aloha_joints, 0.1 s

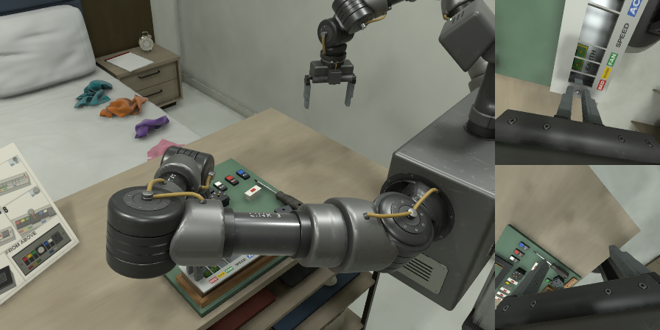R joints 136 19 -130 105 -57 37 -151, 510 -189 251, 0 0 -100, -62 -78 0, 110. L joints 114 58 -122 123 -74 4 60, 422 392 78, 0 0 -100, -100 3 0, 17. Torso joints 686. Base. Camera -124 779 848, 57 -58 -59, -71 -70 0
[1.984, 1.019, -2.127, 2.142, -1.288, 0.070, 1.048, 0.15, 2.382, 0.333, -2.268, 1.832, -1.003, 0.637, -2.628, 1.00, 0.686, 0.000, 0.000, 0.000]

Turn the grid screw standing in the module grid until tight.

[1.983, 1.018, -2.126, 2.141, -1.290, 0.069, 1.573, 0.16, 2.382, 0.332, -2.268, 1.832, -1.003, 0.638, -2.628, 1.00, 0.686, 0.000, 0.000, 0.000]
